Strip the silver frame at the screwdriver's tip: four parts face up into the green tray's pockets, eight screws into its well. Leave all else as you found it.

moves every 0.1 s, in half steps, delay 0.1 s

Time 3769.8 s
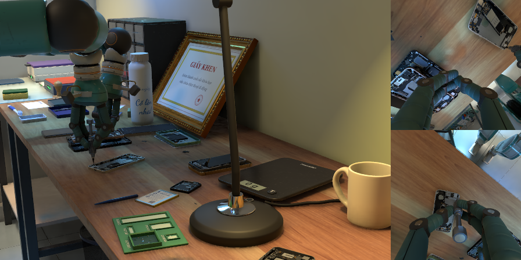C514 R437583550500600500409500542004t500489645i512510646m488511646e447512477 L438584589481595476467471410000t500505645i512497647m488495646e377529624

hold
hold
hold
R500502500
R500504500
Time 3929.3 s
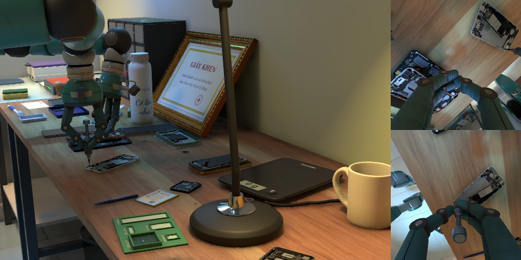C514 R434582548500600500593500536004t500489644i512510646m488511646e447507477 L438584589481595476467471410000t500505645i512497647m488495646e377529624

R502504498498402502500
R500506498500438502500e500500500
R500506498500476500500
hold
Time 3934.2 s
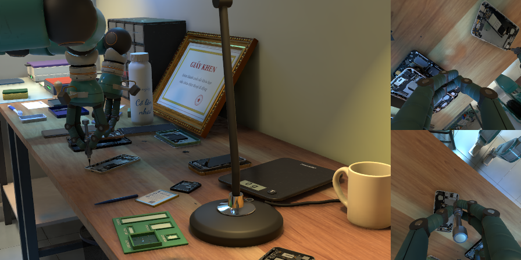C514 R435582548500600500408500540004t500489644i512510646m488511646e447509476 L438584589481595476467471410000t500505645i512497647m488495646e377529624

hold
hold
hold
hold
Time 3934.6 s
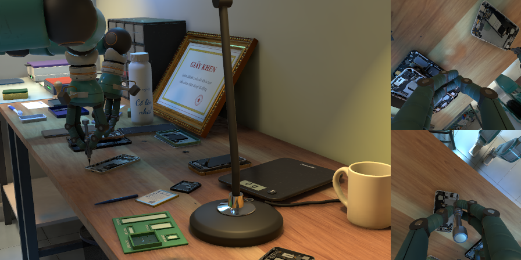C514 R435582548500600500408500540004t500489644i512510646m488511646e447509476 L438584589481595476467471410000t500505645i512497647m488495646e377529624

R500500500
R500496500
R500494500
R498496500500498500500
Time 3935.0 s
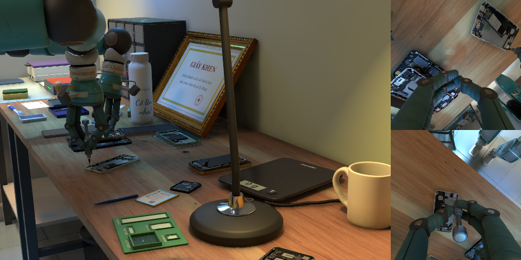C514 R435582548500600500408500540004t500489644i512510646m488511646e447509476 L438584589481595476467471410000t500505645i512497647m488495646e377529624

R498500500
R500504500
hold
R500504500
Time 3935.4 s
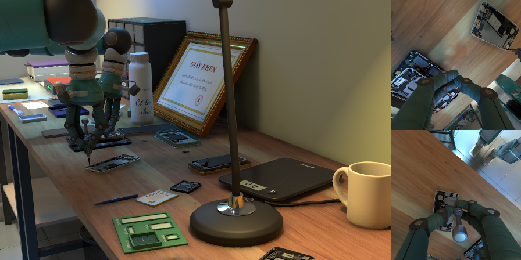C514 R435582548500600500408500539004t500489644i512510646m488511646e447509476 L438584589481595476467471410000t500505645i512497647m488495646e377529624

R500504500
R500504500
hold
R500504498
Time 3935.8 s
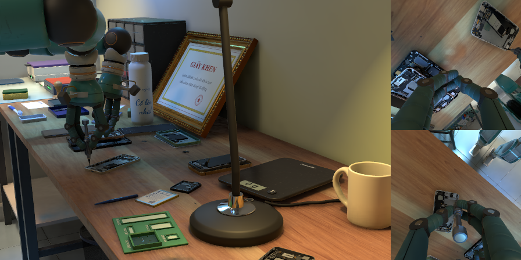C514 R435582548500600500408500539004t500489644i512510646m488511646e447509476 L438584589481595476467471410000t500505645i512497647m488495646e377529624

hold
hold
hold
hold
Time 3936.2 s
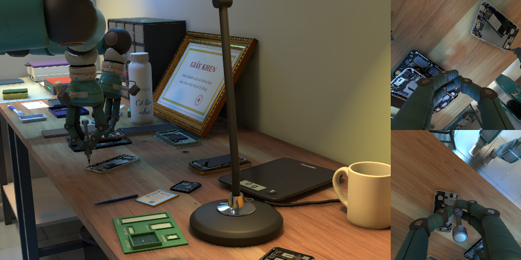C514 R435582548500600500408500539004t500489644i512510646m488511646e447509476 L438584589481595476467471410000t500505645i512497647m488495646e377529624

hold
hold
hold
hold
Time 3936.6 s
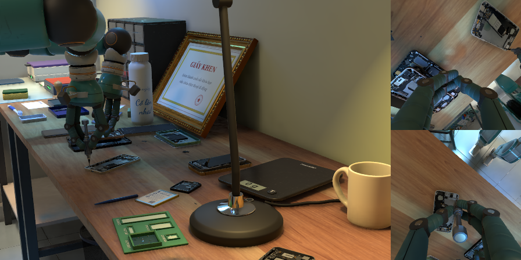C514 R435582548500600500408500539004t500489644i512510646m488511646e447509476 L438584589481595476467471410000t500505645i512497647m488495646e377529624

hold
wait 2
R500504500498496500500
R500504500498472500500e500498502
R500504500500442500500
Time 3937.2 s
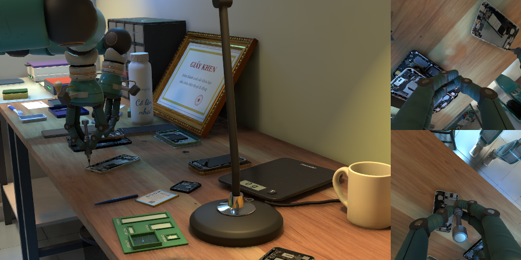C514 R435582548500600500407500536004t500489644i512510646m488511646e447509476 L438584589481595476467471410000t500505645i512497647m488495646e377529624

R500504500500418500500
R500504500500404500500e500502500
R500504502498398500500
R500504502498396500500
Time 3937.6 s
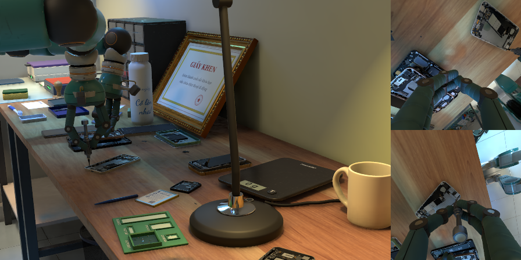C514 R435582548500600500406500467004t500489644i512510646m488511646e447509476 L438584589481595476467471410000t500505645i512497647m488495646e377529624

R500504502500396500500e500500500
R500504500500396500500
R498504500500396500500
R498504500498404500500
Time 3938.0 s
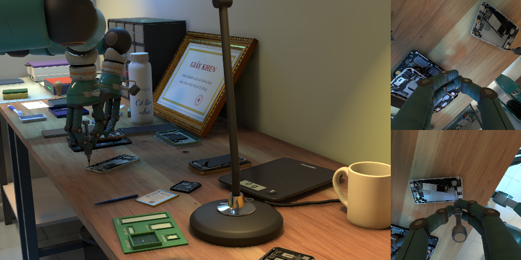C514 R435582549500600500454500411004t500489644i512510646m488511646e447509476 L438584589481595476467471410000t500505645i512497647m488495646e377529624

R500504500498438500500e500496500
R500504500500476500500
hold
hold
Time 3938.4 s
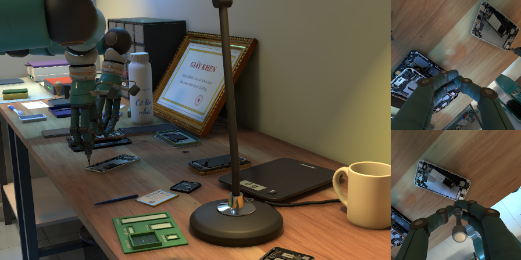C514 R435582549500600500480500402004t500489644i512510646m488511646e447509477 L438584589481595476467471410000t500505645i512497647m488495646e377529624

hold
hold
hold
hold
R500500498
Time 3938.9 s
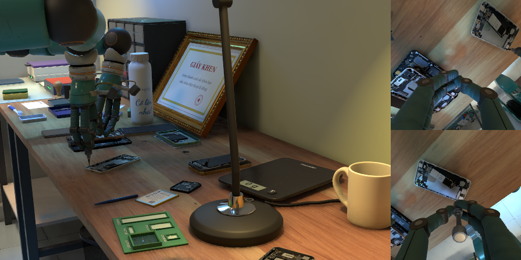C514 R435582549500600500480500402004t500489644i512510646m488511646e447509477 L438584589481595476467471410000t500505645i512497647m488495646e377529624

R500496500
R500494500
R502496500
R502500500
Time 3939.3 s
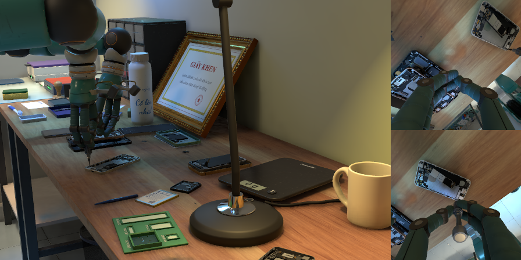C514 R435582549500600500480500402004t500489644i512510646m488511646e447509477 L438584589481595476467471410000t500505645i512497647m488495646e377529624

R500504500
hold
R500504500
R500504500
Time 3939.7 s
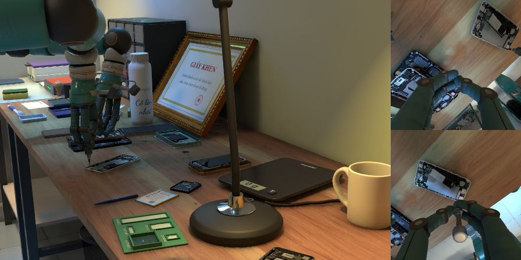C514 R435582549500600500480500402004t500489644i512510646m488511646e447509477 L438584589481595476467471410000t500505645i512497647m488495646e377529624

R500504500
hold
hold
hold
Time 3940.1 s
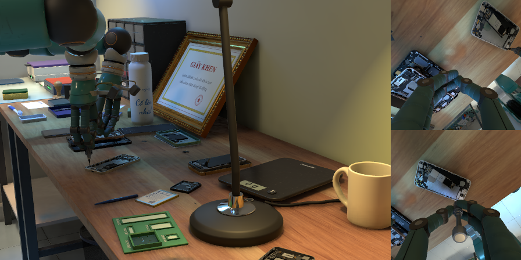C514 R435582549500600500480500402004t500489644i512510646m488511646e447509477 L438584589481595476467471410000t500505645i512497647m488495646e377529624

hold
hold
R500500500
R500496500
R500496498
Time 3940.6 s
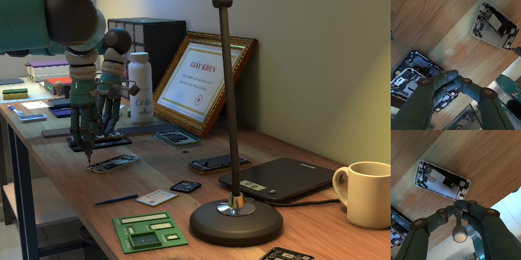C514 R435582549500600500480500402004t500489644i512510646m488511646e447509477 L438584589481595476467471410000t500505645i512497647m488495646e377529624

hold
hold
R500502500
R500504500
R500506500
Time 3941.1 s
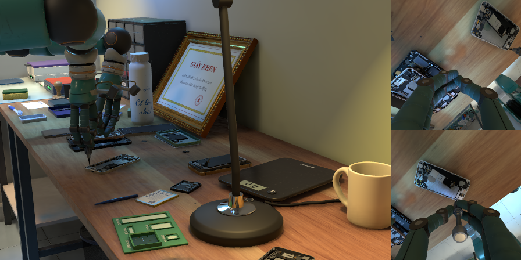C514 R435582549500600500480500402004t500489644i512510646m488511646e447509477 L438584589481595476467471410000t500505645i512497647m488495646e377529624

hold
R500504500
hold
hold
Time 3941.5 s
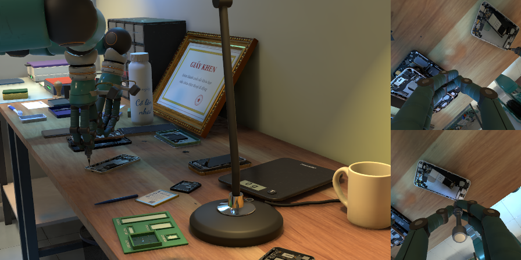C514 R435582549500600500480500402004t500489644i512510646m488511646e447509477 L438584589481595476467471410000t500505645i512497647m488495646e377529624

hold
hold
hold
hold
hold
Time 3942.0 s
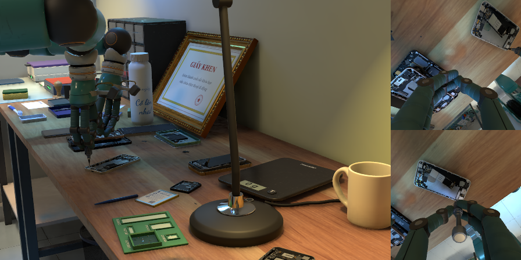C514 R435582549500600500480500402004t500489644i512510646m488511646e447509477 L438584589481595476467471410000t500505645i512497647m488495646e377529624

hold
hold
hold
hold
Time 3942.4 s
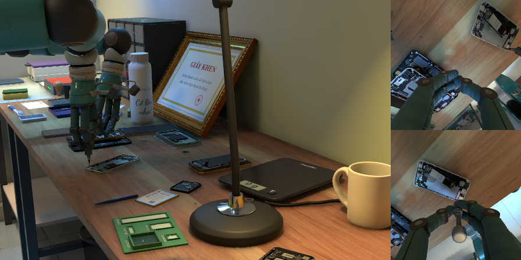C514 R435582549500600500480500402004t500489644i512510646m488511646e447509477 L438584589481595476467471410000t500505645i512497647m488495646e377529624

R500500498
R500496500
R502496500
hold
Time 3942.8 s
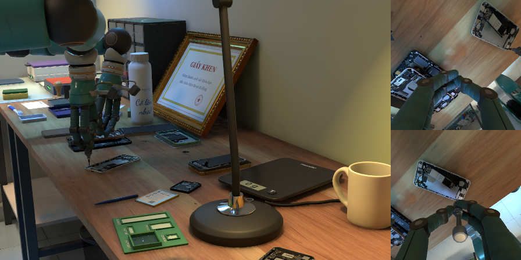C514 R435582548500600500480500402004t500489644i512510646m488511646e447509477 L438584589481595476467471410000t500505645i512497647m488495646e377529624

R500500500
R500502500
R500504500
R500504500
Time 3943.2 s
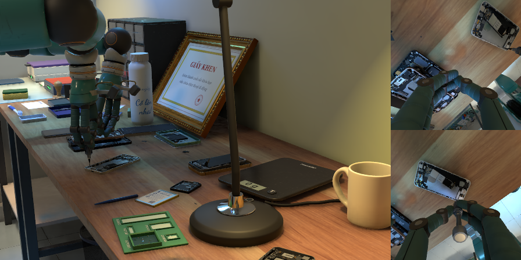C514 R435582549500600500480500402004t500489644i512510646m488511646e447509476 L438584589481595476467471410000t500505645i512497647m488495646e377529624

R500504500
R500506500
hold
hold
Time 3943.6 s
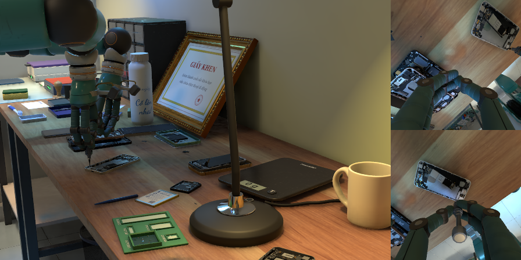C514 R435582549500600500480500402004t500489644i512510646m488511646e447509477 L438584589481595476467471410000t500505645i512497647m488495646e377529624

hold
R500502500
hold
R500500500
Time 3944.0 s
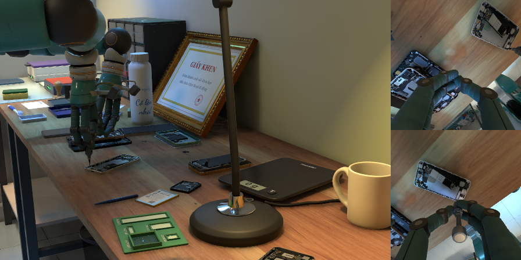C514 R435582549500600500480500402004t500489644i512510646m488511646e447509477 L438584589481595476467471410000t500505645i512497647m488495646e377529624

R500498500
R500496500
R500492500
R500488500
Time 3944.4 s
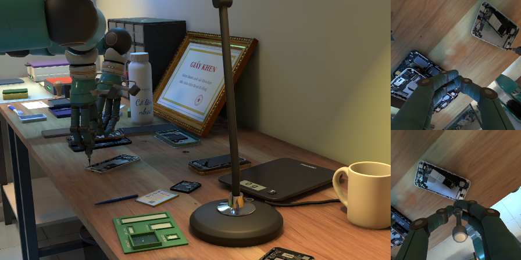C514 R435582549500600500480500402004t500489644i512510646m488511646e447509477 L438584589481595476467471410000t500505645i512497647m488495646e377529624

R500488500500506500500
R500492500500542500500
R502496498500580500500
R502500498500598500500e500494498
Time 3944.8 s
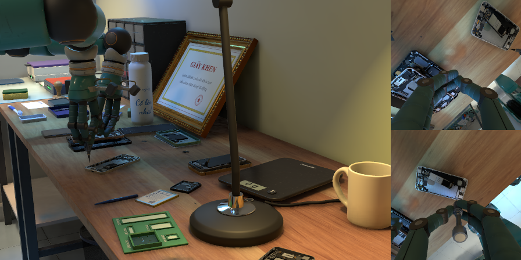C514 R435580549500600500460500408004t500489644i512510646m488511646e447508476 L438584589481595476467471410000t500505645i512497647m488495646e377529624

R502500498500600500500
R500500500500602500500
R500500498500604500500e500496498
R500500498500602500500
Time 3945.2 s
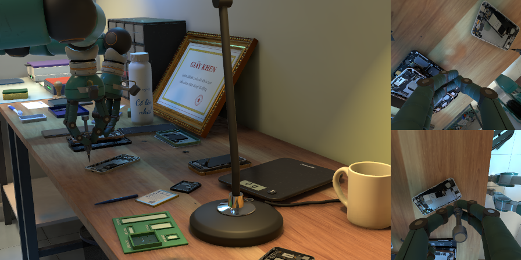C514 R435580548500600500408500460004t500489644i512510646m488511646e447508476 L438584589481595476467471410000t500505645i512497647m488495646e377529624

R500500498500602500500
R500502498500602500500e500494498
R500500498500602500500
R498498498500602500500
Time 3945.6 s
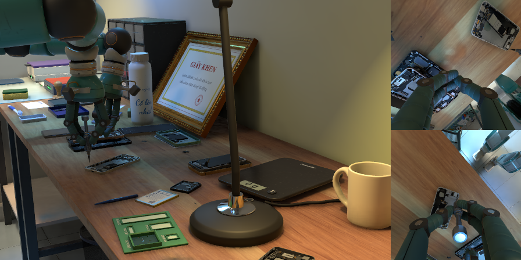C514 R435580548500600500406500533004t500489644i512510646m488511646e447507476 L438584589481595476467471410000t500505645i512497647m488495646e377529624

R498500498500602500500
R500500498500602498500e500490498
R498500498500604498500
R498498500500604500500
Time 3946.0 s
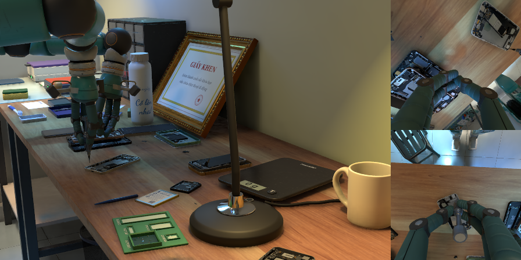C514 R435580547500600499454501589004t500489644i512510646m488511646e447506476 L438584589480595476467471410000t500505645i512497647m488495646e377529624

R498500500502596500500
R498500500500560500500
R498500500500522500500
hold
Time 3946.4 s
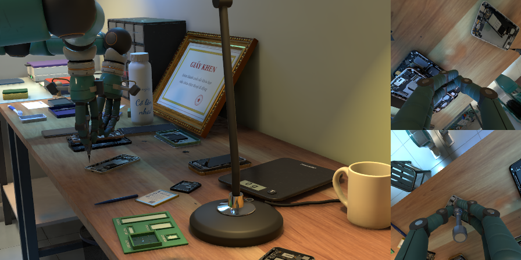C514 R434580547500600500508501600004t500489644i512510646m488511646e447506476 L438584589481595476467471410000t500505645i512497647m488495646e377529624

hold
R500500500500542500500e499494504
R498500500500586500500
R498500502500604500500t500521488i500486494m500483493
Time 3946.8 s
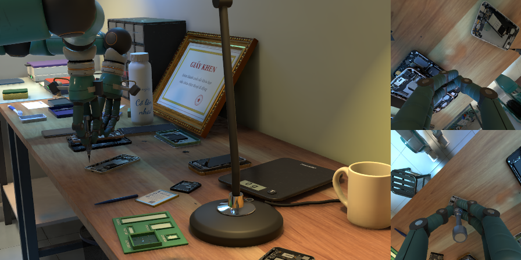C514 R434580547500600499538501593004t500489644i512510646m488511646e447505476 L438584589481595476467471410000t500505645i512497647m488495646e377529624

R498500502502606500500e499494504
R500500502502606500500
R500498502500606500500
R500500502500606500500e499492504
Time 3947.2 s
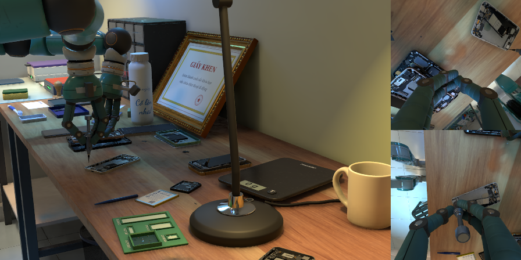C514 R434580548500600500592500539004t500490644i512510646m488512646e447504476 L438584589481595476467471410000t500505645i512497647m488495646e377529624

R498500502500606500500
R500500502500606500500
R500500502500606500500
R500500502500606500500e498490502
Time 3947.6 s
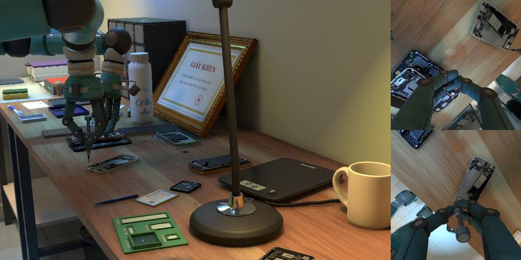C514 R434580548500600499593500463004t500490644i512510646m488512646e446503477 L438584589481595476467471410000t500505645i512497647m488495646e377529624

R502500502500600500500t500520489m500482491
R502504502500564498500
R500510500
R498510500
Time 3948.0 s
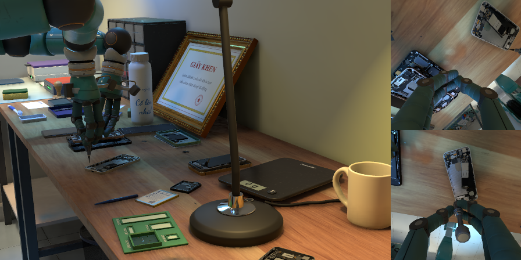C514 R434581549500600499566499425004t500490644i512510646m488511646e446502478 L438584589481595476467471410000t500505645i512497647m488495646e377529624

R500508500
R500506500
R500504500
R500504500
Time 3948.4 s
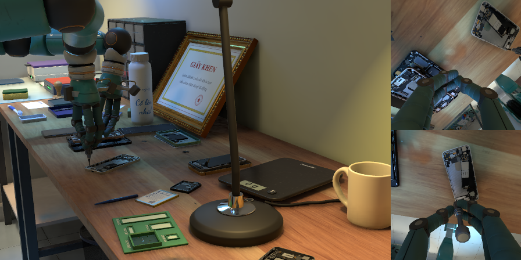C514 R434582549500600499566499425004t500490644i512510646m488511646e446503478 L438584589481595476467471410000t500505645i512497647m488495646e377529624

R500504500
hold
hold
hold
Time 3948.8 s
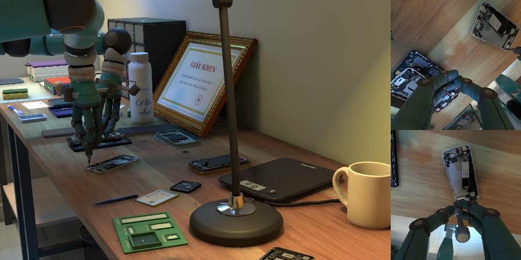C514 R434583549500600499566499425004t500490644i512510646m488511646e446504478 L438584589481595476467471410000t500505645i512497647m488495646e377529624

R500496500
R500492500
R500492500
R502496498
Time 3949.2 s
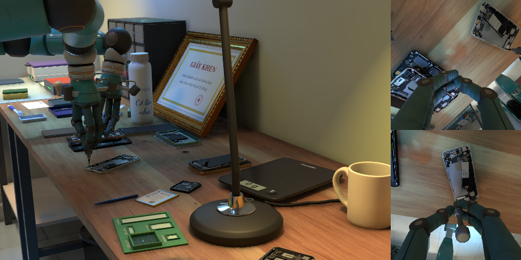C514 R434582549500600499566499425004t500490644i512510646m488511646e446503478 L438584589481595476467471410000t500505645i512497647m488495646e377529624

R502500498
R500502500
R500504500
R500504500
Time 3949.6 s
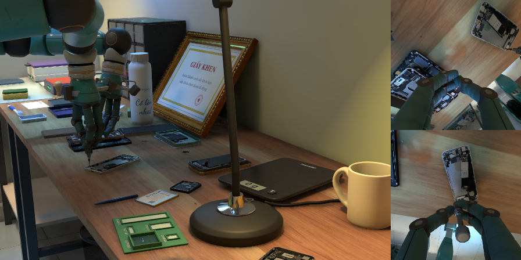C514 R434582548500600499566499425004t500490644i512510646m488511646e446503478 L438584589481595476467471410000t500505645i512497647m488495646e377529624

R500504500
R500504500
hold
hold
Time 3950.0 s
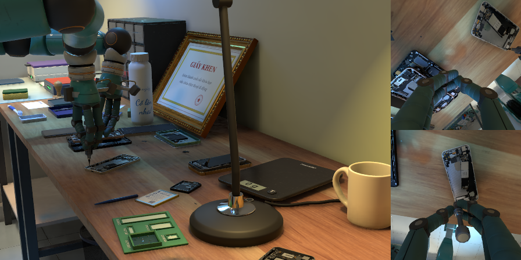C514 R434582548500600499566499425004t500490644i512510646m488511646e446503478 L438584589481595476467471410000t500505645i512497647m488495646e377529624

hold
R500504500500470500500
R500504498500440500500
R498504498500416502500e501504496
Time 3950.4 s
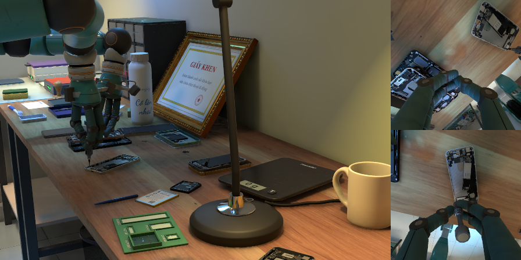C514 R434582548500600500580500440004t500490644i512510646m488511646e446504478 L438584589481595476467471410000t500505645i512497647m488495646e377529624

R497504496500404502500
R499504496500396500500
R499504496498394500500e500502500
R499504496498396500500t500519490i500485493m500481491
